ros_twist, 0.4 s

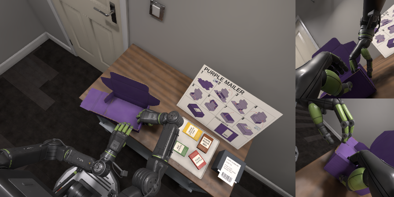R 574 -111 887, -7 21 -97, -27 94 22, 3, tips 17 42 122, 24 60 125, 4 60 123, -12 60 120, -27 61 109. L 490 -83 937, 82 11 -57, -57 -4 -82, 27, tips 15 -26 125, 21 -68 125, 4 -68 125, -13 -69 121, -28 -71 109. Base. Camera 326 -237 1810, 38 19 -91, 57 -82 7

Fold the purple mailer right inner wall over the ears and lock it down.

right_twist: {linear: {x: 0.000, y: 0.001, z: 0.000}, angular: {x: 0.00, y: 0.00, z: 0.00}}
right_gripper: {position: 0.001}
right_thumb: {thumb_x: 0.000, thumb_y: 0.000, thumb_z: 0.000}
right_index: {index_x: 0.000, index_y: 0.000, index_z: 0.000}
right_middle: {middle_x: 0.000, middle_y: 0.000, middle_z: 0.000}
right_ring: {ring_x: 0.000, ring_y: 0.000, ring_z: 0.000}
right_little: {little_x: 0.000, little_y: 0.000, little_z: 0.000}
left_twist: {linear: {x: 0.022, y: -0.041, z: -0.013}, angular: {x: 0.00, y: 0.00, z: 0.00}}
left_gripper: {position: 0.027}
left_thumb: {thumb_x: 0.000, thumb_y: 0.000, thumb_z: 0.000}
left_index: {index_x: 0.000, index_y: 0.000, index_z: 0.000}
left_middle: {middle_x: 0.000, middle_y: 0.000, middle_z: 0.000}
left_ring: {ring_x: 0.000, ring_y: 0.000, ring_z: 0.000}
left_little: {little_x: 0.000, little_y: 0.000, little_z: 0.000}
cmd_vel: {linear: {x: 0.000, y: 0.000}, angular: {z: 0.000}}
